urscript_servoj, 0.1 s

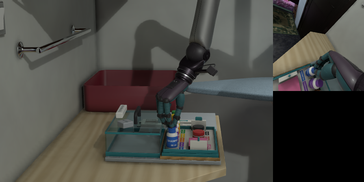R joints -31 59 -1 110 -38 -28 12, 426 290 120, 0 0 -100, 52 85 0, 1, tips 15 38 125, 24 54 125, 6 54 125, -10 40 66, -21 39 60. Torso joints 856. Base. Camera -86 1557 541, 44 -87 -23, -90 -44 -2
servoj([-0.5376, 1.0329, -0.0132, 1.9171, -0.6655, -0.4936, 0.2050])
rq_move(251)
set_thumb([0.015, 0.038, 0.125])
set_index([0.024, 0.054, 0.125])
set_middle([0.006, 0.054, 0.125])
set_ring([-0.010, 0.040, 0.066])
set_little([-0.021, 0.039, 0.060])
set_torso([0.856])
set_base([0.000, 0.000, 0.0000])

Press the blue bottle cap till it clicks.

servoj([-0.5430, 1.0726, -0.0214, 1.8995, -0.6508, -0.5117, 0.1917])
rq_move(250)
set_thumb([0.015, 0.038, 0.124])
set_index([0.024, 0.055, 0.125])
set_middle([0.006, 0.055, 0.126])
set_little([-0.021, 0.039, 0.059])
set_base([0.000, 0.000, 0.0004])
